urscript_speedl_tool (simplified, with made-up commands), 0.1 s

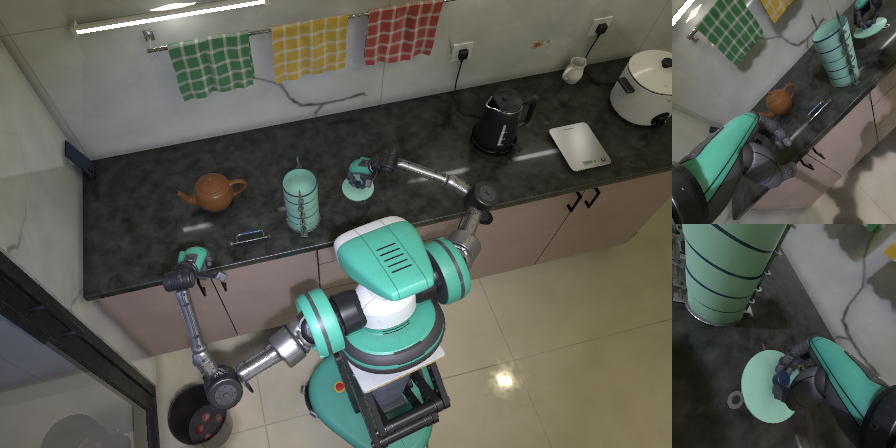R 69 1576 1127, 0 100 0, -83 0 56, 16, tips 15 30 124, 23 60 125, 6 61 125, -10 42 56, -22 41 51. L -394 1413 705, -1 100 9, 2 9 -100, 25, tips 15 -27 124, 24 -67 126, 6 -66 125, -10 -40 66, -22 -39 60. Base. Camera 2518, -1 85 52, 100 1 0

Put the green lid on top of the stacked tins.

right: speedl(in_tool([0.040, 0.014, -0.172, 0.00, 0.00, 0.05]), a=5)
right: rq_move(252)
right: set_thumb([0.000, 0.000, 0.000])
right: set_index([0.000, 0.000, 0.000])
right: set_middle([0.000, 0.000, 0.000])
right: set_ring([0.000, 0.000, 0.000])
right: set_little([0.000, 0.000, 0.000])
left: speedl(in_tool([0.000, 0.000, 0.000, 0.00, 0.00, 0.00]), a=5)
left: rq_move(190)
left: set_thumb([0.000, 0.000, 0.000])
left: set_index([0.000, 0.000, 0.000])
left: set_middle([0.000, 0.000, 0.000])
left: set_ring([0.000, 0.000, 0.000])
left: set_little([0.000, 0.000, 0.000])
set_base([0.000, 0.000, 0.00])
